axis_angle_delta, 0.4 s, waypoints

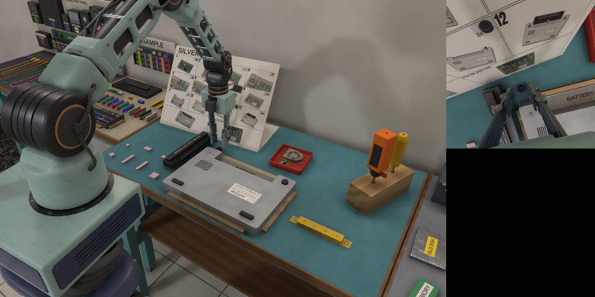R 612 24 40, 0 0 -100, -12 -99 0, 36. Base. Camera -277 -503 709, 72 41 -56, 49 -87 -2

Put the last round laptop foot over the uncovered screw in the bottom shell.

position: 0.1 0.0 -1.6; rotation: 0.08 -1.00 0.02 0.2
base: 0.0 0.0 0.0
